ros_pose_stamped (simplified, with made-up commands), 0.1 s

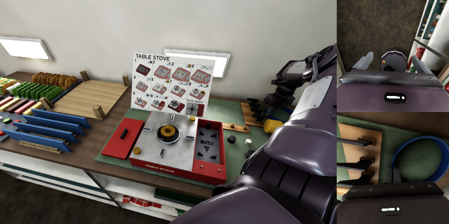R 232 -799 29, 0 0 -100, -56 -83 0, 1. L 354 447 163, 0 0 -100, 71 -71 0, 110. Base. Head -36 43. Camera 120 -50 538, 59 -43 -68, -59 -81 0
right_pose: {position: {x: 0.2316, y: -0.7990, z: 0.0289}, orientation: {x: -0.957, y: 0.290, z: 0.000, w: 0.001}}
right_gripper: {position: 0.0013}
left_pose: {position: {x: 0.3540, y: 0.4467, z: 0.1632}, orientation: {x: -0.924, y: -0.383, z: 0.002, w: 0.002}}
left_gripper: {position: 0.1100}
base: {forward: 0.0000, left: 0.0000, turn_left: 0.000}
head: {pan: -0.627, tilt: 0.751}

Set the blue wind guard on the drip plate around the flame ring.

right_pose: {position: {x: 0.2318, y: -0.7996, z: 0.0395}, orientation: {x: -0.957, y: 0.290, z: -0.001, w: 0.001}}
right_gripper: {position: 0.0000}
left_pose: {position: {x: 0.3539, y: 0.4466, z: 0.1633}, orientation: {x: -0.924, y: -0.384, z: 0.002, w: 0.002}}
base: {forward: 0.0000, left: 0.0003, turn_left: 0.000}
